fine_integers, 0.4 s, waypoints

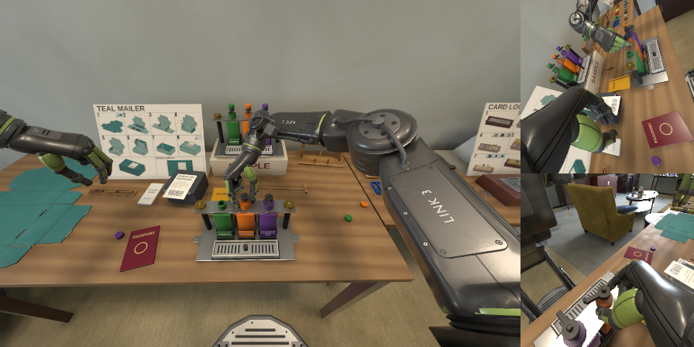R 407 45 144, -53 -22 -82, -39 92 0, 13, tips 15 27 124, 15 67 125, 7 45 63, -10 42 56, -22 42 51. L 399 399 237, 0 0 -100, -47 88 -1, 14, tips 15 -32 124, 23 -61 126, 7 -61 125, -10 -40 66, -21 -39 59. Base. Head 0 43. Camera 105 3 531, 73 0 -68, 0 -100 0
40692,4537,14434,5018,-24863,1533,1348,1476,2717,12408,1506,6670,12517,655,4460,6286,-1004,4224,5628,-2177,4154,5127,39936,39874,23721,-7609,30464,-83,1387,1480,-3223,12416,2348,-6141,12561,651,-6077,12508,-970,-3996,6590,-2125,-3872,5929,0,0,0,0,7488

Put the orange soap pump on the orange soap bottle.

40701,4542,14458,5015,-24866,1529,1742,1477,2357,12423,1470,7008,12517,655,4463,6278,-1049,4174,5677,-2113,4067,5196,39929,39894,23716,-7613,30468,-80,1388,1479,-3240,12413,2332,-6201,12531,648,-6131,12440,-974,-4003,6598,-2103,-3863,5924,5,8,-1,17,7491
